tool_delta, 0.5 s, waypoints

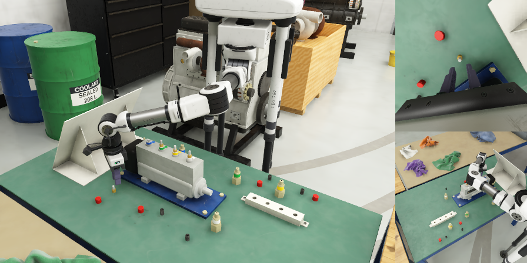R -289 752 993, 0 100 0, -44 0 90, 26. Base. Camera 809, 1 48 87, 100 -1 0

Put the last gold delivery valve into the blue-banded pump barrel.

R516500526
